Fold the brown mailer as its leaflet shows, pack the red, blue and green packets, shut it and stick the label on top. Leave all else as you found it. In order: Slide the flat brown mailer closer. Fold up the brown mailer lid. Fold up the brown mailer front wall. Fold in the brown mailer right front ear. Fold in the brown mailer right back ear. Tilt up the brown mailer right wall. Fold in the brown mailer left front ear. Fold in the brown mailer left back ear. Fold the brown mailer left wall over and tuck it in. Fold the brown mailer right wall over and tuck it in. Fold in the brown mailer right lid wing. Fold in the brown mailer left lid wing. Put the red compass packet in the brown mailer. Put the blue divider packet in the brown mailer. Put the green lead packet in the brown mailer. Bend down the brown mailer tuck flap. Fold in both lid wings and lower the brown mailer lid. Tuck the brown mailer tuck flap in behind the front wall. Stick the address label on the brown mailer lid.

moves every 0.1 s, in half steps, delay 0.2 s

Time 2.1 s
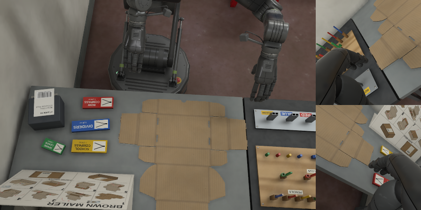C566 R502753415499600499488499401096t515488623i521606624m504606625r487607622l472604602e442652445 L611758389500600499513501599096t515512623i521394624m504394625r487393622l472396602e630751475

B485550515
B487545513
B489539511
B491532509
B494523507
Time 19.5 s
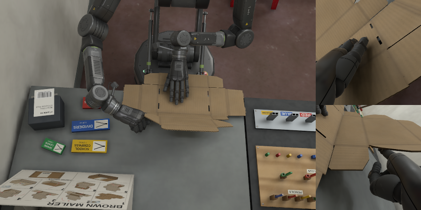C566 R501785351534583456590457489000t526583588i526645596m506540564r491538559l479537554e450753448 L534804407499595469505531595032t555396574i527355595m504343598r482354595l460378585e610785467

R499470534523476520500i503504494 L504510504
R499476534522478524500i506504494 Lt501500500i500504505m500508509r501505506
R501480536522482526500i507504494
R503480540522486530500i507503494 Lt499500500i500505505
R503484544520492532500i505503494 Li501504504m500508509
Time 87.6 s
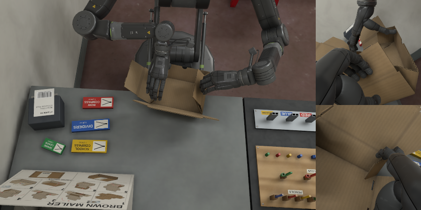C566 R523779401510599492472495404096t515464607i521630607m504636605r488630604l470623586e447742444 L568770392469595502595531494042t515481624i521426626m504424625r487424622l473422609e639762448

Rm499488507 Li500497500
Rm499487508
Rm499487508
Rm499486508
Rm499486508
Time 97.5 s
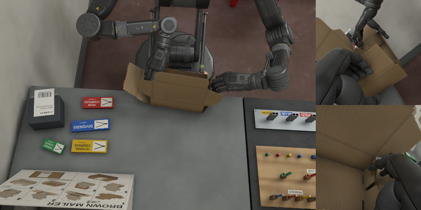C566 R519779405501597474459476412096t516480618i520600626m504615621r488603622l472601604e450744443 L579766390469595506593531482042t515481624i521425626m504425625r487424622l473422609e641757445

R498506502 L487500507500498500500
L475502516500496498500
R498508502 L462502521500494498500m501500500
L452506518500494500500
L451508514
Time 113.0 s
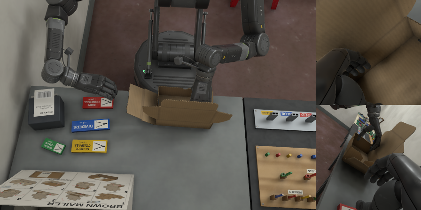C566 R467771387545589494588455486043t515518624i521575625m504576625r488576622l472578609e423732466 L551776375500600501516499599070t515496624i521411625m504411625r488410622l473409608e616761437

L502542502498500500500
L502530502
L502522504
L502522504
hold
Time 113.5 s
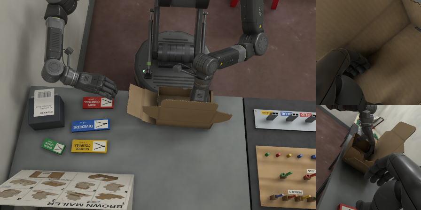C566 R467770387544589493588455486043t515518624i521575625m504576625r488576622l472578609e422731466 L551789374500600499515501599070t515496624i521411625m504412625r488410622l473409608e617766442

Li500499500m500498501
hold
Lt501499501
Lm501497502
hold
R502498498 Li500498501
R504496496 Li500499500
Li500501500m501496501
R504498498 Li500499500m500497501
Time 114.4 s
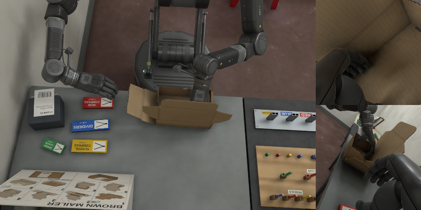C566 R467771387544589494588455486043t515518624i521575625m504576625r488576622l472578609e422731465 L551789374500600499515501599070t515496625i521410625m504412625r488410622l473409608e616766442

Lt501494500i500502500m500499500
Lt501491500i500503500m500501500
R504502498 Lt501492500
R519516493498496500500
R537528489498492500500 Lt501494500i500502500m500500501
R557530486500492500500 Lt501496500
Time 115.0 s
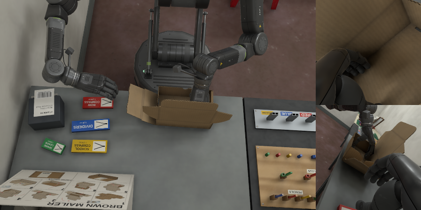C566 R468771387544589494588455486043t515518624i521575625m504576625r488576622l472578609e423731465 L551789374500600500515500599070t514496624i521410625m504412625r488410622l473409608e616766442

R569520487502492504500
R573496490501496510500 Lt501497501
R573472492501498514500e507480483 Lm501499501
R571462493501500514500e506474480 Lt501497500i500501500
R571462493501500512500e510478479 Lt501498500
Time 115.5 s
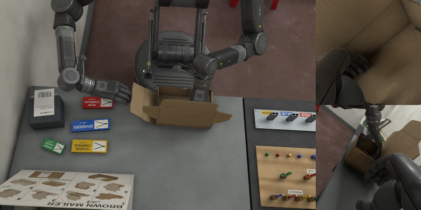C566 R480776384543590496590457492042t515518624i521575625m504576625r488576622l472578609e428735459 L551789374500600499515501599070t514496624i521410625m503412625r488410622l473409608e616766442

R571470495501500510500e514484477
R571472493501500508500e518486475
R569480493500500506500m499500500e520490473
R567488495500500504500
R561494495
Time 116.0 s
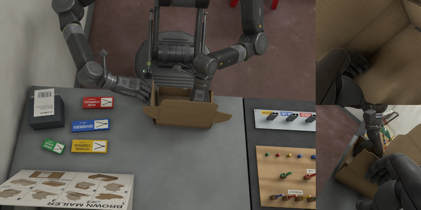C566 R499768383532595497594468491042t515518624i521575625m504575625r488576622l472578609e431729453 L551789374500600499515501599070t514496624i521411625m504412625r488410622l473409608e616766442

R557500494
R550506496
R544514497
R536524499500500502500i500503501m501503501
R526530498i500504501
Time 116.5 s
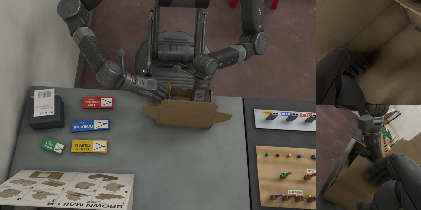C566 R514767381530595497595469491040t515518624i521572625m503574625r488576622l472578609e437729447 L551789374500600499515501599070t514496624i521411625m504412625r488410622l473409608e616766442

R512536497500498504500i500504501e511506493
R504538498501498508500i500504500
R504534498503498516500t500501500i500501500
R506530498502498522500i500499500
R510524499502500530500
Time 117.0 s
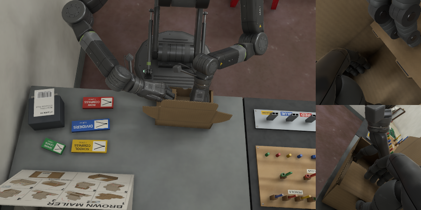C566 R520773381528596497596471492043t515518624i521576626m504576626r488576622l472578609e441731444 L551789374500600499515501599070t514496624i521411625m504412625r488410622l473409608e616766442

R510520499503500534500
R510518499503500534500
R510516499502500530500m499499500
R506512500500500520500
R504506500501500510500t500503500
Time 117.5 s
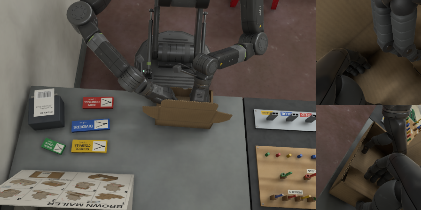C566 R521781381502600500600498493044t515517625i521575626m504577626r488576622l472578609e447726438 L551789374500600499515501599070t515496624i521411625m504412625r488410622l473409608e616766442

hold
Rt500504499m500499499
Rt501505499
Rm501498499
R500500500t501507499i500497499r500496500l500496500
R498504500502494500500t501519497i500490498m501495499r500494500l500494500
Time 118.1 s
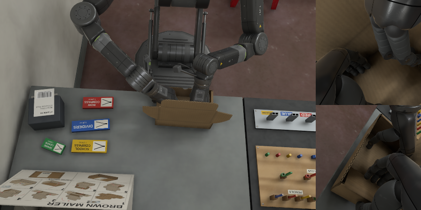C566 R521782381492600501599508493045t515516624i521575626m503577625r488576622l472578609e450724436 L551789374500600499515501599070t515496624i521411625m504412625r488410622l473409608e616766442

R498508500506490500500t503532491i500483496m500492498
R496512502508486503500t503538487i500480495m500490498
R498516502508486503500
R504520502504490500500t503533487i499486496m500493499r500496500l500496500
R506522502502494500500t502530489i499487497m500494499r500495500l500495500 L502522504
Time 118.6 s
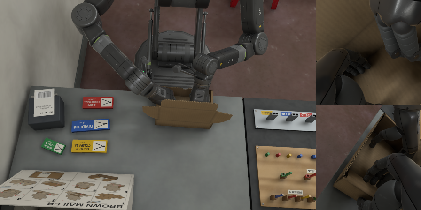C566 R519783381491600503600509498026t516526623i521565623m504569623r488571622l472573609e451725435 L551789374500600499515501599070t514496624i521411625m504412625r488410622l473409608e616766442

R506524502502496502500t503530488i499487496
R504526502
Re504504498
R502526502
hold
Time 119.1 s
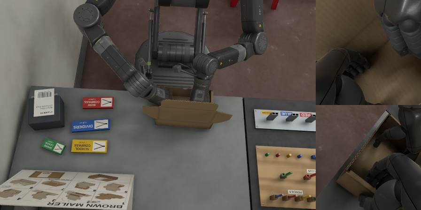C566 R518784381490599504599510503018t517530622i520563623m504563623r488566622l472568609e453725435 L551789374500600499515501599070t514496624i521411625m504412625r488410622l473409608e616766442

R500526500
hold
R500526502
R498526502
hold
R498526500
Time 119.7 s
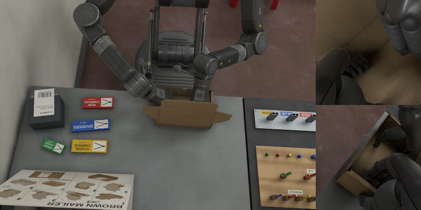C566 R518784381490599504599510504018t517531622i520563623m504564623r488566622l472568609e452725435 L551789374500600499515501599070t515496624i521411625m504412625r488410622l473409608e616766442

R496526500
hold
R496526502
hold
hold
hold
R496526500
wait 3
Rt502525490i500487496m500497499
R496524502t501520493i500490497m500499500
R498522502502500502500t500516495i500492498
R498520502502500500500t500513497i500493499m500500501
R502516502502500498500t500511497
R504512502500500496500t500511497i500494499m500501501
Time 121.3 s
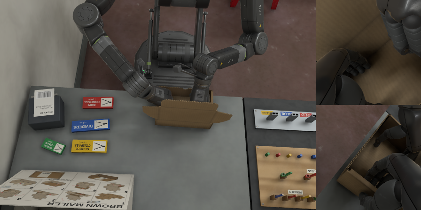C566 R517784381491599504599509504018t517532622i520565623m504565623r488566622l472568609e452725435 L551789374500600500515501599070t515496624i521411625m504412625r488410622l473409608e616766442

R504510502500500496500t500511497
R506508502502500496500i500496499
R506508502t501515496i500492499m500497500r500498500l500497500
Rt501516496r500497500
R506508502500500500500t501517495
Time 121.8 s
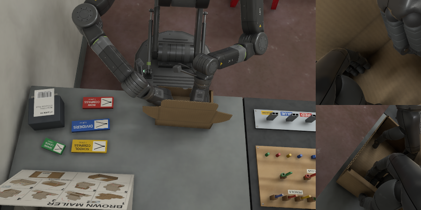C566 R518783381494600505600506503020t516531622i520564624m504566624r488566622l472568609e451726436 L551789374500600499515501599070t515496624i521411625m504412625r488410622l473409608e616766442

Rt501515496i500494499m500499500
Rt501512497i500496499m500501500
Rt500509498i500497499m500502500
R504510502t501511497m500501500
Rt502523492i500490497m500497499
R502508502t504534485i500484495m500493498
R502508502
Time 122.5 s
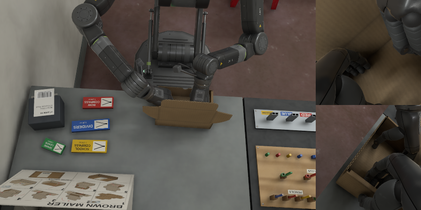C566 R518783381494600505600506503020t516530623i520563624m504565624r488563622l472565609e451726436 L551789374500600499515501599070t515496624i521411625m504412625r488410622l473409608e616766442

R502510502t504534484i499482494m500493498r500498500l500498500
R500510502
Ri499481493
R498510502m501492497r500494498
hold
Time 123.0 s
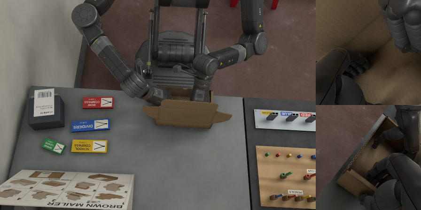C566 R517783381495600505600505503017t516532623i520564624m504564624r488562622l472563609e451726436 L551789374500600499515501599070t515496624i521411625m504412625r488410622l473409608e616766442

hold
R498510500
hold
hold
hold
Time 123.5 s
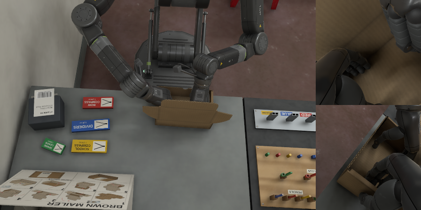C566 R517783381495600505600505503016t516533623i519563624m504563624r487561622l472563609e450726436 L551789374500600499515501599070t515496624i521411625m504412625r488410622l473409608e616766442

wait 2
R498510502500500498500
R498508502500500494500
R496506500501502490500
R496504500501502488500
R496502500501502486500
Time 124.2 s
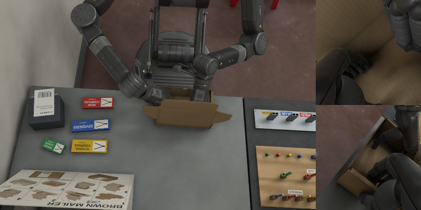C566 R517783381499600505600501503015t516533622i519563624m504563624r487561622l472563609e450727437 L551789374500600499515501599070t515496624i521411625m504412625r488410622l473409608e616766442

R498500500501502486500
R502500500501502488500
R504498500501500490500t504527487i501482493r500497499
Rt505528486i501481493m500493498r500497499l500497500
Rt505527487r500497499
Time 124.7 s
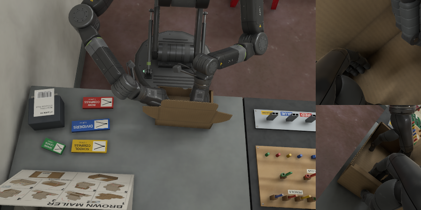C566 R516784381510599506600490502005t515539621i519559623m505559623r488558621l472563609e447730439 L551789374500600499515501599070t514497624i521412625m504412625r488410622l473409608e616766442

Ri499482493l500497500
Rt504528486
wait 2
Rt503523490i497486494m500498500r500499500 L504516504t501499500i500499500m500498500
Rt502518492i497488495m500499500 L504506504t501501501i500496501m500495501r500497500l500498499
Rt502515494i498490496m500501500 L504488502t501504501i500494501m500493501r500495500l500496499e505490490
Rt502513496i499491497 L502464502t501505500i500494500m500493501r500495500l500495498
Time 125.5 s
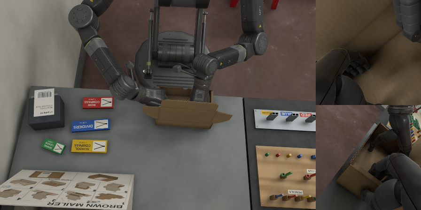C566 R516783381511599506599489502003t517539621i523558624m504557623r487556620l472559609e447731440 L551789374500600499515501599070t514496624i521412625m504412625r488410622l473409608e616766442

Rt502510497 L502430504
Rt501509497i499491497r500499500 L499408514
Rt501508497 L488410527498500500500t500501500r500499500l499498499
Rt501509497i499489496m500498500l501498500 L473428544494500502500e481480483
L449456562490500501500e487480483
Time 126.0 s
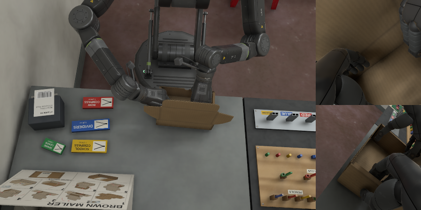C566 R517783381511599506599488502005t517539622i521560625m504559624r487557621l472559609e447731439 L551775376500600500515500599081t515501624i521405625m504405626r488405622l473407608e616762438

Rt501508498i500490497 L430482577486500503500e490474479
Rm500499500l500499500 L422496582484500503500e480472476
L421498584484502503500e459486485
Rt502509497i499490496l500499500 L419498586484502503500e438502497
Ri499489496 L422498580486502503500
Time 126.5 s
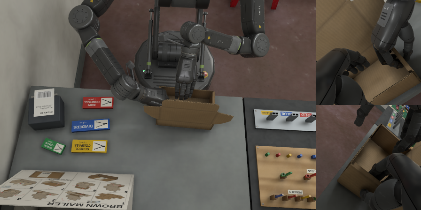C566 R517783381511599506599488502005t516539623i521559625m504559624r487557621l473557609e447731440 L537767391499599490515510598082t515502624i521405625m504405626r488404622l473407608e612755432

L433502563488502503500
L449512540490500501500
L473522508494500502500
R502502500 L491528485
L500528478
